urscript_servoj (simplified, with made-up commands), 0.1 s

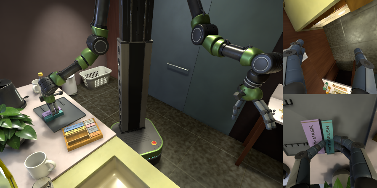R joints 77 6 58 -45 -60 -84, 102 -610 53, 0 0 -100, 88 48 0, 20, tips 0 -19 146, 12 17 147, -12 18 147. L joints 0 37 56 0 -104 0, 727 220 305, 48 0 -88, -88 0 -48, 126, tips 0 75 145, 12 -74 147, -12 -74 147. Torso joints 821. Base. Camera 1002 -383 711, -78 32 -54, 35 94 6
right: servoj([1.3458, 0.0995, 1.0086, -0.7882, -1.0444, -1.4593])
right: rq_move(215)
right: set_thumb([0.000, -0.019, 0.146])
right: set_index([0.012, 0.017, 0.147])
right: set_middle([-0.012, 0.018, 0.147])
left: servoj([0.0001, 0.6466, 0.9745, -0.0002, -1.8194, -0.0003])
left: rq_move(0)
left: set_thumb([0.000, 0.075, 0.145])
left: set_index([0.012, -0.074, 0.147])
left: set_middle([-0.012, -0.074, 0.147])
set_torso([0.821])
set_base([0.000, 0.000, 0.0000])

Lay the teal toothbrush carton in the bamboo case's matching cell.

right: servoj([1.3470, 0.1191, 0.9548, -0.8031, -1.0190, -1.4305])
set_base([0.000, 0.000, 0.0001])
